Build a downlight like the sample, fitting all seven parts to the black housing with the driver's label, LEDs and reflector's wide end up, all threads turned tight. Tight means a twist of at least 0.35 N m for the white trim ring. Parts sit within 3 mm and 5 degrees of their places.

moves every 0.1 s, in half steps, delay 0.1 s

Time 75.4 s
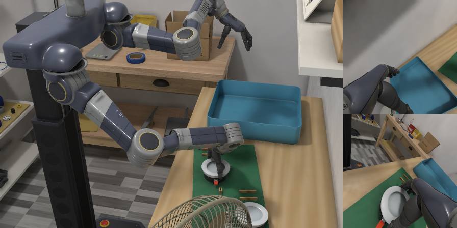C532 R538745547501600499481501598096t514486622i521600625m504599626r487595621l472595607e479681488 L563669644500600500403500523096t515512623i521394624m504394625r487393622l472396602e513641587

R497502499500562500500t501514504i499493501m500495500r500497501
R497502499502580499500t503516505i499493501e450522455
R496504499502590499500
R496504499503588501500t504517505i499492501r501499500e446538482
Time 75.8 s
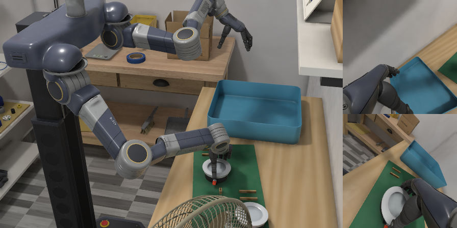C532 R539745547501600498531502595096t513486622i521600625m504599625r487595622l472592608e471684480 L563669644500600500403500523096t515512623i521394624m504394625r487393622l472396602e513641587

R496504501503584501500
R496504501502584499500t505516504
R496504501502584499500
R496504501500586500500
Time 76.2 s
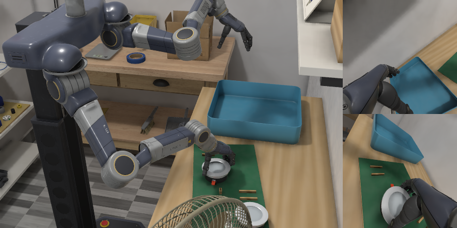C532 R539745546500600499581501558096t514486622i521600624m504599625r487596621l472592608e461692478 L563669644500600500403500524096t515512623i521394624m504394625r487393622l472396602e513641587

R499504503500596500500
R499504503500606500500
R496504501500612500500e525526578
R497504499499612498500
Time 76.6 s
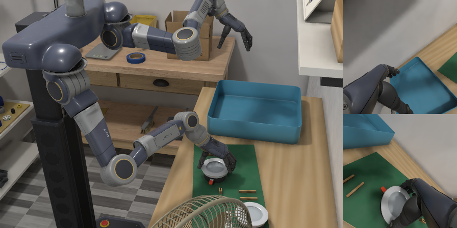C532 R539746546498600501599502488096t515486622i521600624m504599625r488596621l472592608e458702490 L563669644500600500403500524096t515512623i521394624m504394625r487393622l472396602e513641587

R499504498497612499500
R499502498498614501500e562478587
R497502499498614501500
R497502499498610501500t502514504i500493501m500496500r500498500
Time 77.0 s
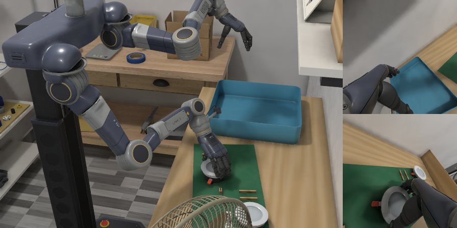C532 R539746546499600502557502418096t515486622i521600624m504599625r488595621l472592608e469701507 L563669644500600500403500523096t515512623i521394624m504394625r487393622l472396602e513641587

R496502499498594501500t500506502i500497501m500498500r500499500
R494502502498574501500t500499500i500501500m500501500r500501500
R494502502498544501500t501498499i500502500m500502500r500502500l500502499
R494500500498518501500t501497498i500503500m500503500r500503500l500503499
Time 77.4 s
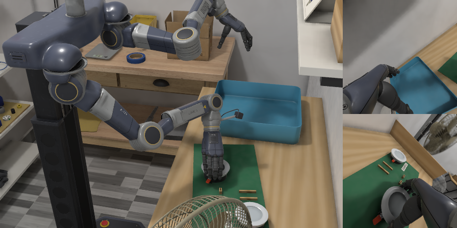C532 R539746546500600502498502400096t514484622i521601624m504600625r487596621l472592608e478695523 L563669644500600500403500523096t515512623i521394624m504394625r487393622l472396602e513641587

R496492499500504500500t501497498i500501501m500504500r500505500l500505498
R497480499500498500500t501494496i500510496m500511497r500513498l500510495
R497476499500480500500t500497498i500508496r500513497l500512493e501500479
R497478499500456500500t500504502i500502499m500495501r500495500l500502499
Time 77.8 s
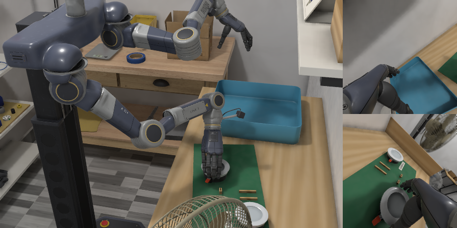C532 R539744546500600501496501400096t515479618i521608623m504608624r487606620l472599605e479694525 L564669644500600500403500523096t515512623i521394624m504394625r487393622l472396602e513641587

R497486499500428500500t500510505i500489503m500489502r500491502l500489505
R497494499497404499500i500489504l500489505
R497498499497394499500t500510503i500492502m500490500r500490501l500496502e454528416
R496500501499394498500t500510502i500491501m500487500r500488500l500497501
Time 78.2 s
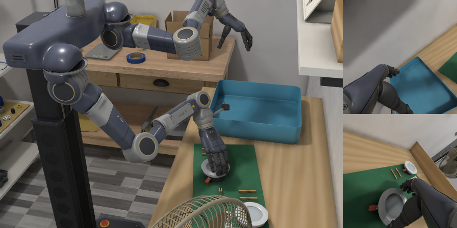C532 R539741546500600500553500415096t515488623i521600625m504599625r487600622l473591609e473699513 L564669644500600500403500523096t515512623i521394624m504394625r487393622l472396602e513641587

R496500501500394500500i500488500m500494500e445516415
R497500503500392500500t500510500i500495500m500495500
R498498501500392500500t500507500i500495500e454496422
R498498501502392499500t500505500
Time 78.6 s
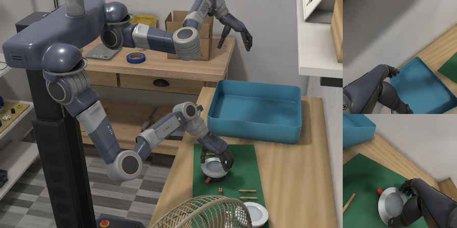C532 R539741547500600500598500481075t515500624i521590625m504589625r487588622l473589609e462702495 L563669644500600500403500524096t515512623i521394624m504394625r487393622l472396602e513641587

R499498498502398499500i500499500e490462430
R499498498502404499500t500506500i500498500m500498500
R499500498500410500500t500502500i500499500m500500501
R499500498500414500500t500506500i500496500m500498500
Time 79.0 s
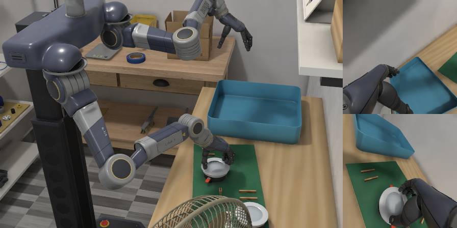C532 R538741547500600499584500554067t515505624i521587625m504587625r487588622l473589609e459695480 L563669644500600500403500523096t515512623i521394624m504394625r487393622l472396602e513641587

R499498498503416501500t500501500i500501500m501500500
R499496498503416501500i500501500
R500496500502414499500t500498500m500501500
R500496500500406500500t500499500
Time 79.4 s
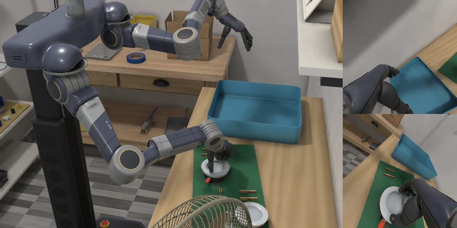C532 R538742546500600499535501594065t515507624i521587625m504587625r487588622l473589609e466687478 L563669644500600500403500523096t515512623i521394624m504394625r487393622l472396602e513641587

R498498501500398500500
R499496503502404499500e576456572
R499496503502422499500
R498496501500450500500
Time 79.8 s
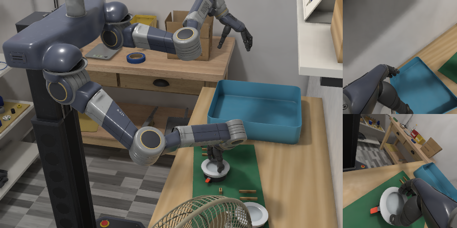C532 R538741546500600500465500594066t515507624i521587625m504587625r487588622l473589609e481680489 L564669644500600500403500523096t515512623i521394624m504394625r487393622l472396602e513641587

R496498499500478500500
hold
hold
hold
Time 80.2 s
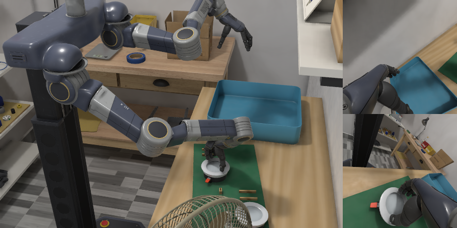C532 R538741547500600501451499587066t515507624i521587625m504587625r487588622l473589609e486676496 L563669644500600500403500523096t515512623i521394624m504394625r487393622l472396602e513641587

hold
R498498501
R498502501
R497508503497500499500
R497510503497514499500
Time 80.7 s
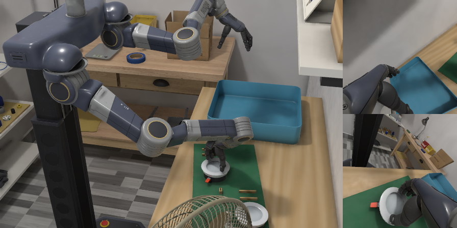C532 R538741547500600501451499587066t515507624i521587625m504587625r487588622l473589609e486676496 L564669644500600500403500523096t515512623i521394624m504394625r487393622l472396602e513641587

R496506501498540501500
R497506499500568500500e453530439
R499508498499594498500
R499506498499606498500m500501501
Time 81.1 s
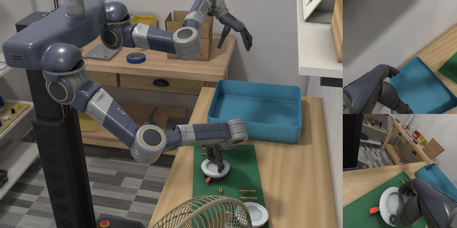C532 R538742547500600500477500597065t515506624i521586625m504587625r487588622l473589609e480680489 L563669644500600500403500524096t515512623i521394624m504394625r487393622l472396602e513641587

R500506500499600498500i499501500e435530449
R498506501500592500500e444534476
R498508501498588501500e450542495
R500506500498586501500e459542509
